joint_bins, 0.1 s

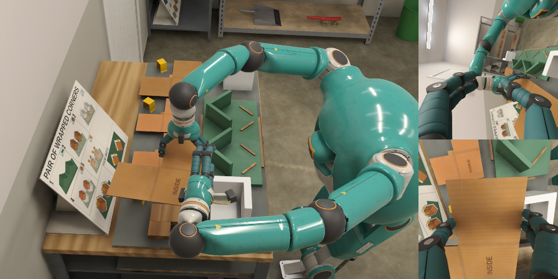R joints 134 23 -92 44 -64 97 64, 589 24 232, -2 -3 -100, -96 27 1, 115, tips 0 -66 147, 12 66 147, -12 65 147. L joints 124 66 -102 41 21 110 103, 553 219 427, -32 -94 -7, -15 12 -98, 42, tips 0 30 145, 12 -29 146, -12 -29 146. Torso joints 409. Base. Camera 687 930 1228, -13 -69 -71, -99 15 4

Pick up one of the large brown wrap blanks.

133 137 126 153 134 122 162 203 128 128 128 128 128 128 128 128 128 124 128 127 130 126 127 126 86 128 128 128 128 128 128 128 128 128 128 128 128 128
